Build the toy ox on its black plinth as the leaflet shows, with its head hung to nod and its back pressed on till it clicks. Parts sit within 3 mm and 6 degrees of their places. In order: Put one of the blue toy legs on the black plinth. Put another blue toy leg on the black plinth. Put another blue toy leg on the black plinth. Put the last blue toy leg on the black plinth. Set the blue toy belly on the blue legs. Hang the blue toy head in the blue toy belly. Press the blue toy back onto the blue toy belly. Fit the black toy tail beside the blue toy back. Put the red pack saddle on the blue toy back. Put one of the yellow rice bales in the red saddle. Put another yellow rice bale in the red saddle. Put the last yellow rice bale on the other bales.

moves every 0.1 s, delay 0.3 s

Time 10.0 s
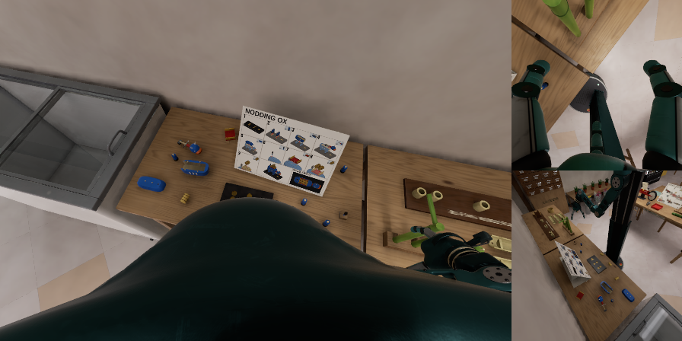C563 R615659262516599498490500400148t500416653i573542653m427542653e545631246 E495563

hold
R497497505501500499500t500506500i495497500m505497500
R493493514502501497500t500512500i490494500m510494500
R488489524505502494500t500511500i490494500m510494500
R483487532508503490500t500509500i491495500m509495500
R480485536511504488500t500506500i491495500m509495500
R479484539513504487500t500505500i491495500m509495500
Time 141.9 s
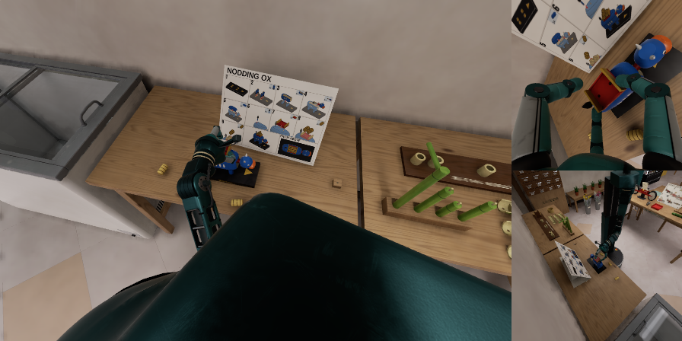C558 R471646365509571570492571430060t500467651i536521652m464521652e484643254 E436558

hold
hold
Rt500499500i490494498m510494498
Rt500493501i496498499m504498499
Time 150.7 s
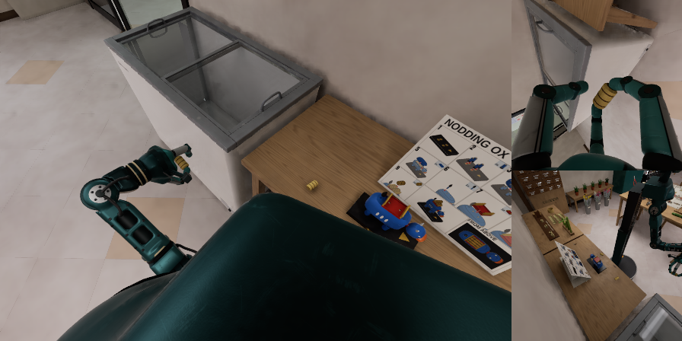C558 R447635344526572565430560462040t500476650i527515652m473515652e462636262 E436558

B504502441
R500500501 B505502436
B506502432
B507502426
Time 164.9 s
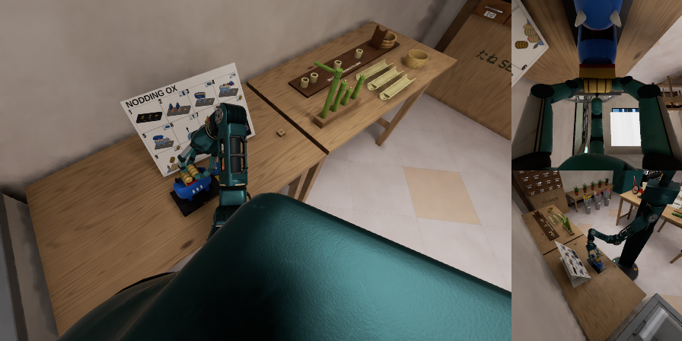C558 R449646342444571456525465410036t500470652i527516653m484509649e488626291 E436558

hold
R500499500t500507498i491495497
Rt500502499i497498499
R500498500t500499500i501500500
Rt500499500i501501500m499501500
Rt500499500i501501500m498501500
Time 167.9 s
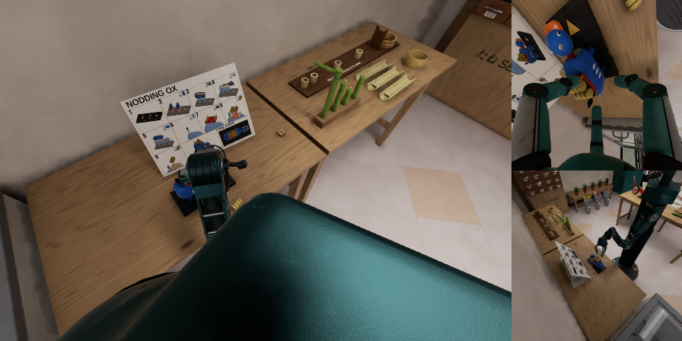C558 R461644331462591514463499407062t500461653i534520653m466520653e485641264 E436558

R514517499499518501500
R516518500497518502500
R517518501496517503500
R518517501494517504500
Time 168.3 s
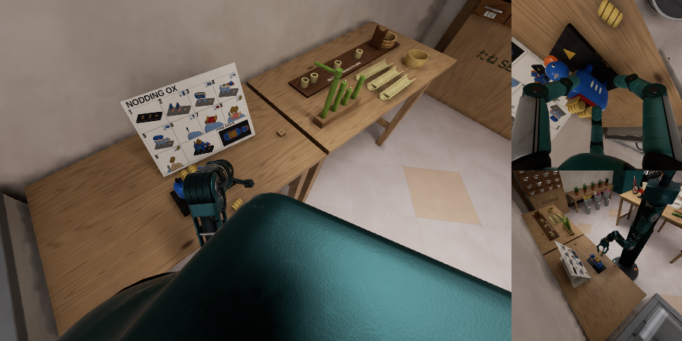C558 R467651329469592525440502420062t500461653i534520653m466520653e486643254 E436558

R518517501493516504500
R518518501492515504500
R517519500491514503500
R513518501493511503500
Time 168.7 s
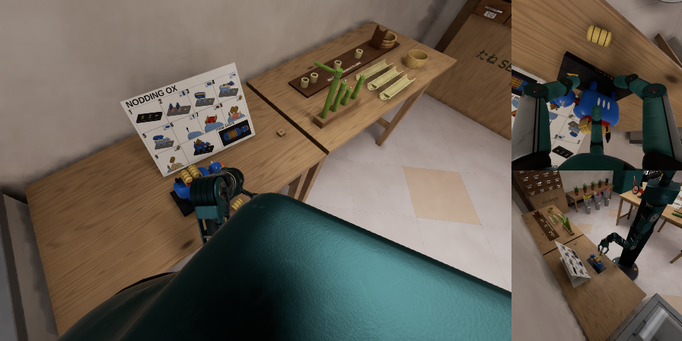C558 R474659330471592527422494438062t500461653i534520653m466520653e487644251 E436558

R509516501495507502500
R505509500
hold
hold
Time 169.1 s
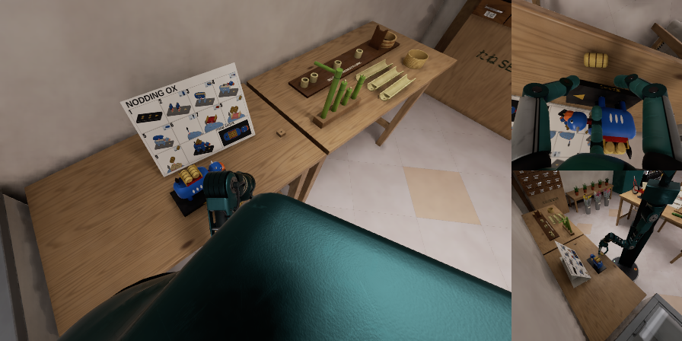C558 R481667330471593523411483457062t500461653i534520653m466520653e488644253 E436558

hold
R499504500
R499509500
R500515500
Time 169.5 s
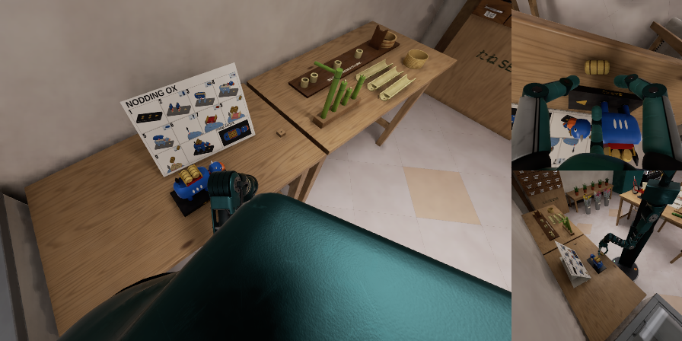C558 R482669330471593521411482459062t500461653i534520653m466520653e489644253 E436558

R500517500t500503500i497498500m503499500
R500517499t500505500i495497500m507496500
R500514499t500505500m506497500
R500509499t500505500i495497500m505497500
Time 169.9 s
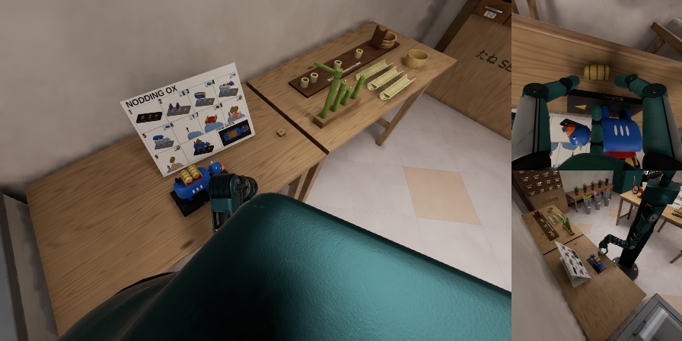C558 R482674330471593521411482459061t500461653i534520653m466520653e489644251 E436558

R500503500t500505500i495497500m504498500
Rt500502499i496498499m503498499
Rt500505498i493496497m506496498
Rt500508497i489494495m509495496
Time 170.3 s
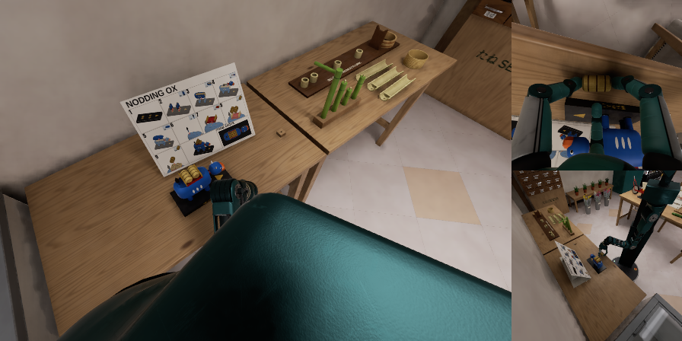C558 R482679330471593521411482459048t500467653i528516653m472516653e489644248 E436558

Rt500509498i489494496m509495497
Rt500510497i489494496
hold
R500498500
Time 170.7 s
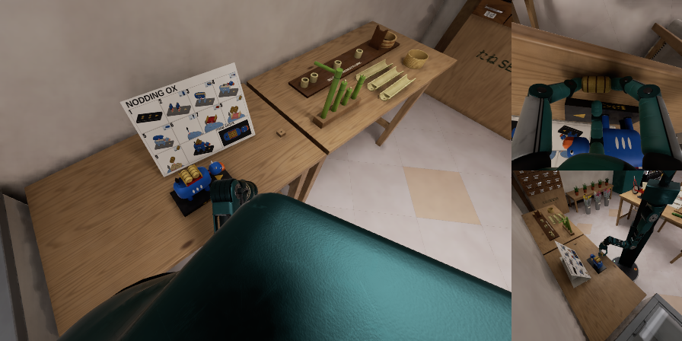C558 R482679330471593521411482459040t500468652i526515652m480512650e489644248 E436558

R500491500
R499483500501499499500
R494477497504495498500
R488476494507490497500
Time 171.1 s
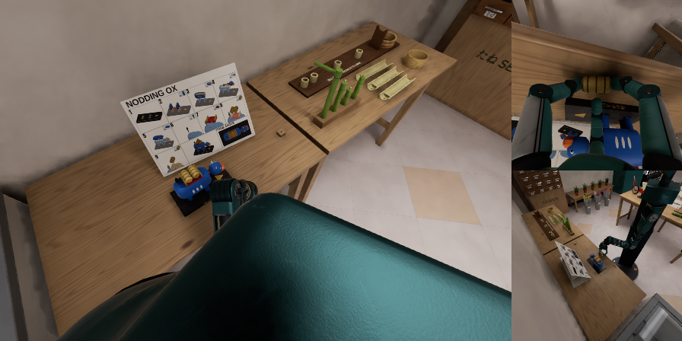C558 R482678330471593521411482459037t500469652i526515652m484509649e489644248 E436558

R484477493509487496500
R483479493509485496500
R482480494508484496500
R482480495508484496500
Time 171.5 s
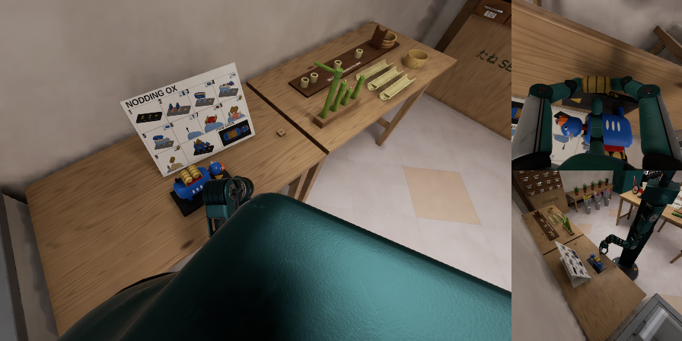C558 R479668328472593525415488449037t500469652i526515652m484509649e489644248 E436558

R481479496506484496500
R481477497504483497500
R481476499503482498500
R481476502501482499500
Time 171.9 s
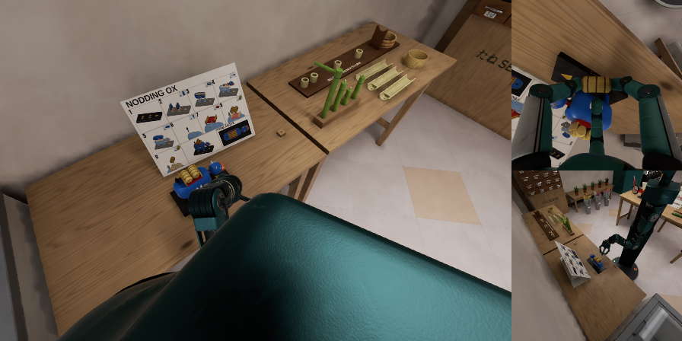C558 R471660326472591530428501430037t500469652i526515652m484509649e488645244 E436558

R481477504500482500500
R482479507499481501500
R483481509498482502500
R484482511497482502500i490493497
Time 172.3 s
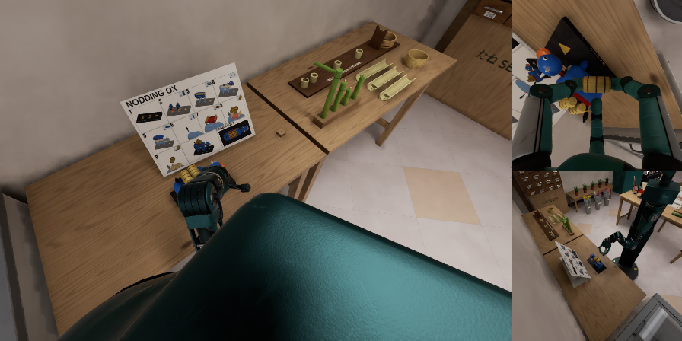C558 R462649326467591525449506414037t500469652i526515652m484509649e486644249 E436558

R486484513496483503500
R487486514494483504500
R490488513492484505500i490493496
R492490512491486506500i490493496
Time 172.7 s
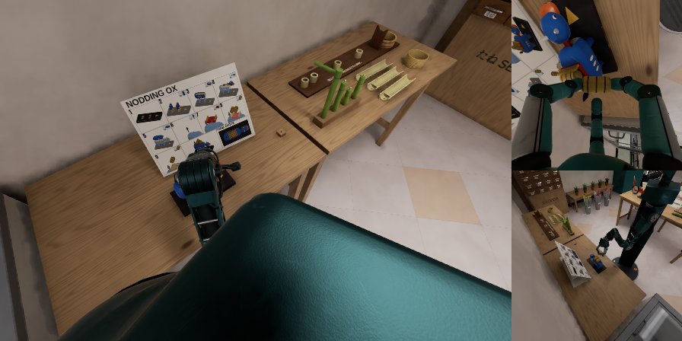C558 R456642329461591514471503404037t500469652i526515652m484509649e484641263 E436558

R493491511490487507500i490493496
R493492511490487508500i490493496
R494493511490488508500i490493496
R495495510489489508500i490493496
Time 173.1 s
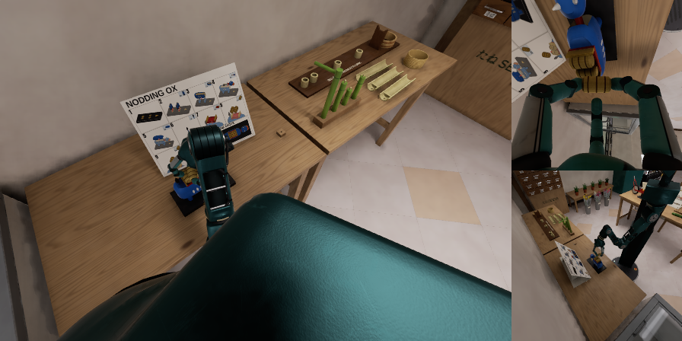C558 R450636334453588491497489401037t500469652i526515652m484509649e483635277 E436558

R496497510489489508500i490493496
R496500509490490508500i490492496
R497507506493494506500i490492496
R498512503496497504500i490492496
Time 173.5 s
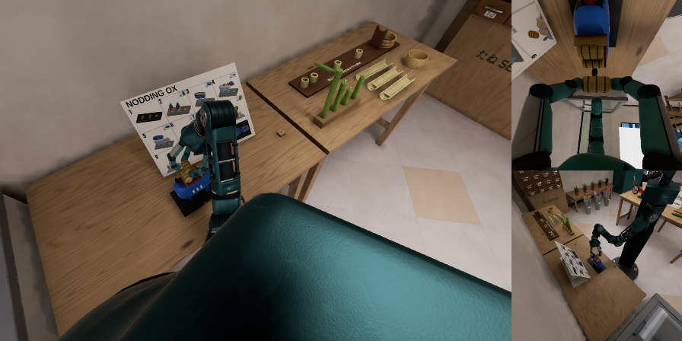C558 R448634338447579468517473405037t500469652i526515652m484509649e485628289 E436558

R500509501i490492496
Ri490492496
Ri490492496
Ri490492496
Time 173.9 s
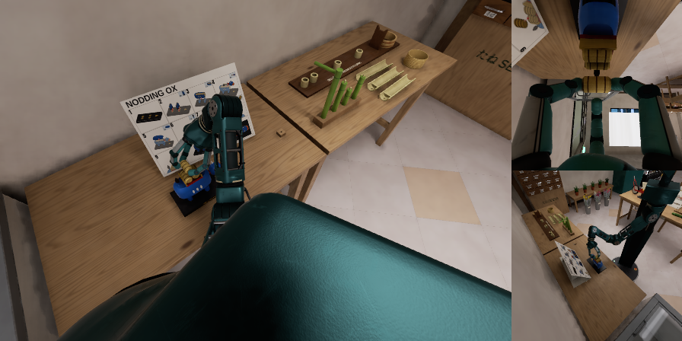C558 R447636340444571456527466410037t500469652i526515652m484509649e487624293 E436558

Ri490492496
R499502500i490492496
R499505500499500499500i490492496
R500506499i490492496
R500506500i490492496
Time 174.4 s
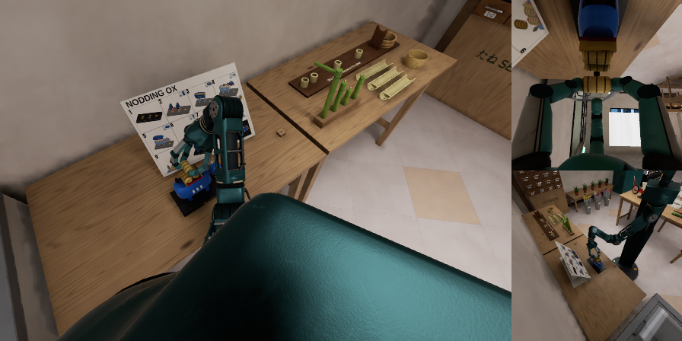C558 R447637340444571457527467410037t500469652i526515652m484509649e487625293 E436558

R500506500i490492496
R500506500i490492496
R500506500i490492496
R500505500i490492496
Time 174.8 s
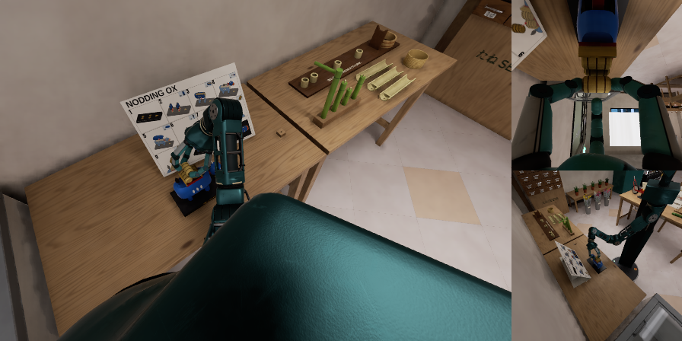C558 R447639340445571456527466410037t500469652i526515652m484509649e487625292 E436558

R500503500i490492496
Ri490492496
Ri490492496
Ri490492496
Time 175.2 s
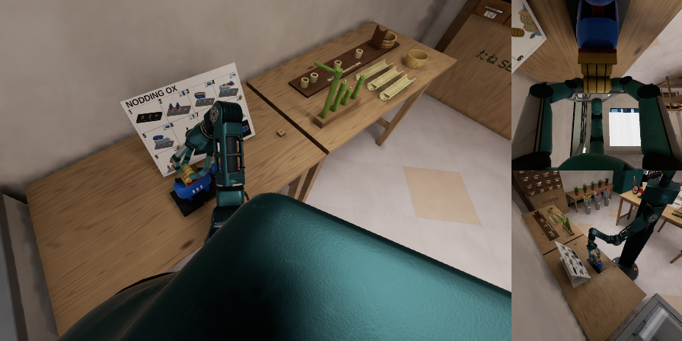C558 R447642340445571456527465410037t500469652i526515652m484509649e487626291 E436558

Rt500507498i493494497
R500499500t500502499i497498499
Rt500499500i501500500
R500499500t500499500m499501500
Rt500498500i501501500m498501500
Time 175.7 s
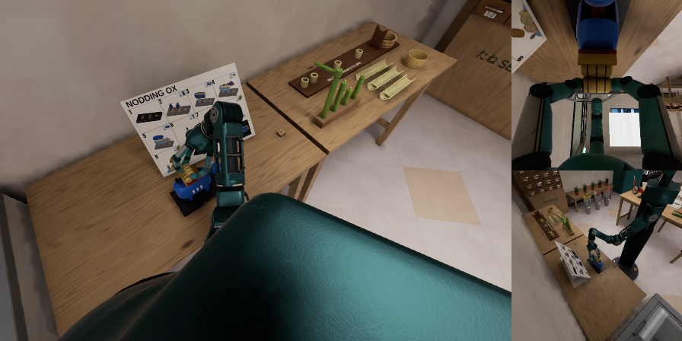C558 R447642340445571456527466410037t500469652i526515652m484509649e487626291 E436558

R500499500t500498500i502501500m497502500
Rt500496500i504502500m496502501
Rt500497500
Rt500499500i502501500m491505502
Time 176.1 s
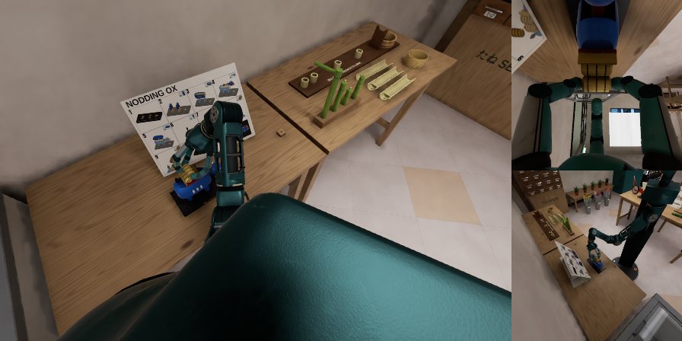C558 R447642340445571456527466410040t500466652i528516653m483510649e487626291 E436558

R500498500t500501500m490506502
R500491500t500501500m491505502
R500484500
R499478499m497502501
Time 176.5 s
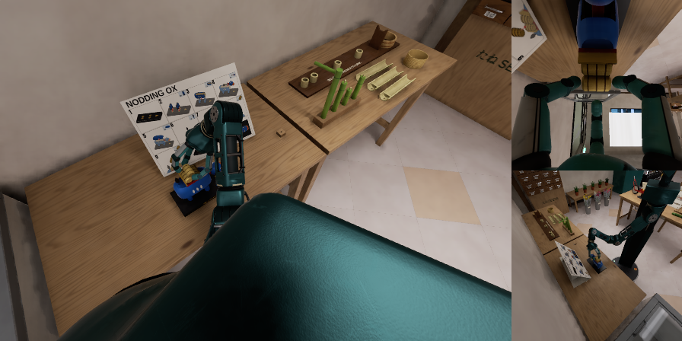C558 R447641340445571456527466410049t500463652i532518653m479512650e487626291 E436558

R496475501502500500500
R486474505506501498500
R478475509506502498500
R476476514500500500500
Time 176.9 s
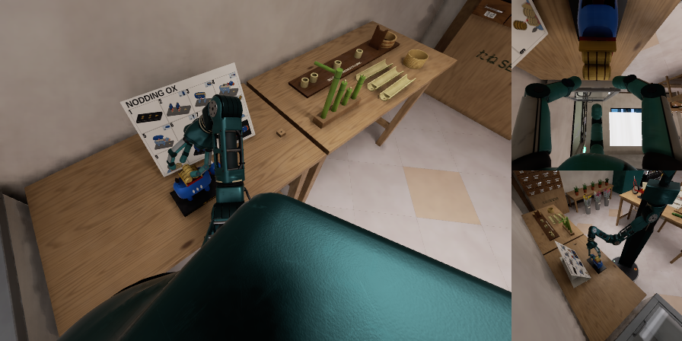C558 R447635340444571457527466410055t500464652i532518653m470517652e487624294 E436558

R479478518495499502500
R484482515495499502500
R490488509497499501500
R496494504
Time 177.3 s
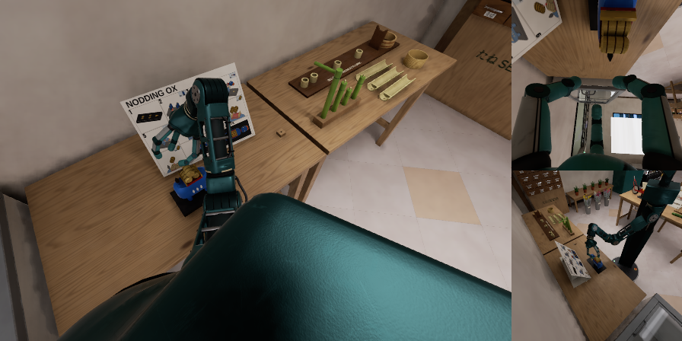C558 R439625344445574461525470408055t500464652i532518653m469518652e482618299 E436558

hold
hold
R500500500
hold
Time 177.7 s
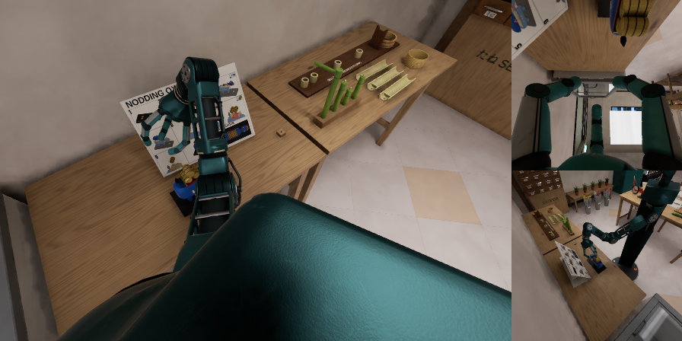C558 R434619348445571456527465410055t500464652i532518653m469518652e479611305 E436558

hold
hold
hold
hold
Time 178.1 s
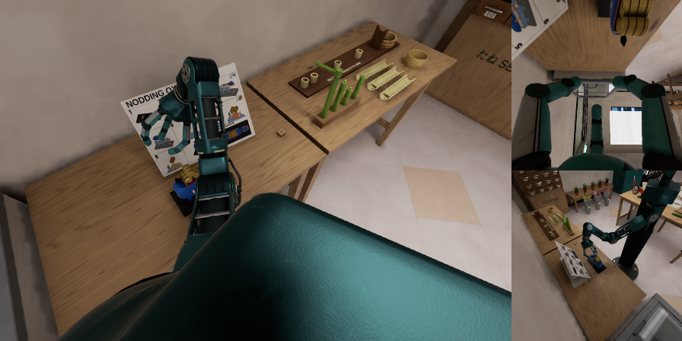C558 R434619348445571456527466410055t500464652i532518653m469518652e479611305 E436558

hold
hold
hold
hold
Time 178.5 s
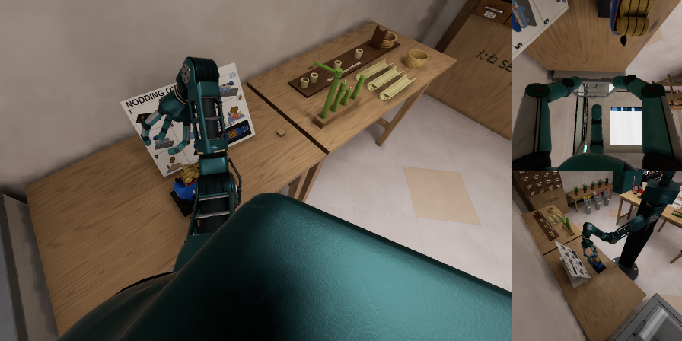C558 R434619348445571456527466410055t500464652i532518653m469518652e479611305 E436558

hold
hold
hold
hold
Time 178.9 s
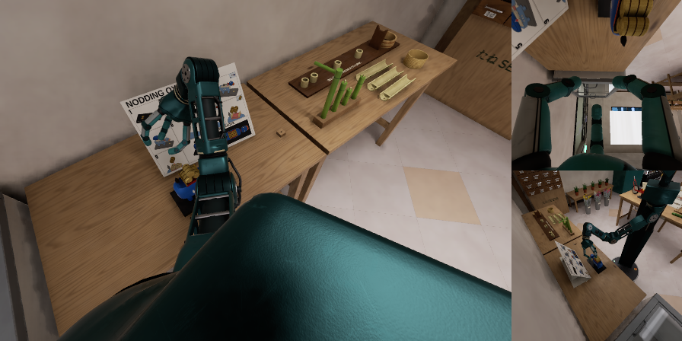C558 R434619348445571456527466410055t500464652i532518653m469518652e479611305 E436558

done
